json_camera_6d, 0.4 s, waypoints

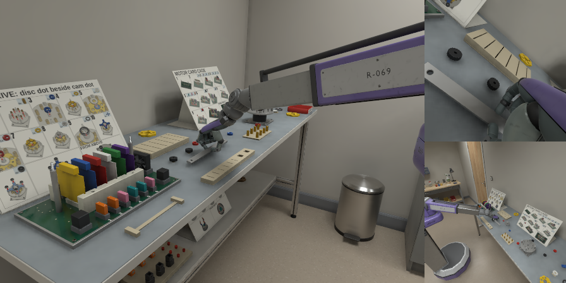R -11 37 1100, -2 95 31, -86 -18 48, 0, tips 18 32 105, 19 61 104, 7 32 71, -8 28 65, -17 31 57. Base. Camera 394, 2 -95 -32
{"arm": {"position": [-0.011, 0.037, 1.100], "rotation": [-0.516, 0.260, -0.816, -0.856, -0.178, 0.485], "gripper": 0.000, "thumb": [0.018, 0.032, 0.105], "index": [0.019, 0.061, 0.104], "middle": [0.007, 0.032, 0.071], "ring": [-0.008, 0.028, 0.065], "little": [-0.017, 0.031, 0.057]}, "base": [0.000, 0.000, 0.000]}

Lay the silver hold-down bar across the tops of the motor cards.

{"arm": {"position": [-0.026, 0.004, 1.056], "rotation": [-0.516, 0.259, -0.816, -0.856, -0.166, 0.489], "gripper": 0.000, "thumb": [0.018, 0.035, 0.102], "index": [0.019, 0.057, 0.102], "middle": [0.007, 0.032, 0.070], "ring": [-0.008, 0.029, 0.063], "little": [-0.017, 0.031, 0.057]}, "base": [0.000, 0.000, 0.000]}
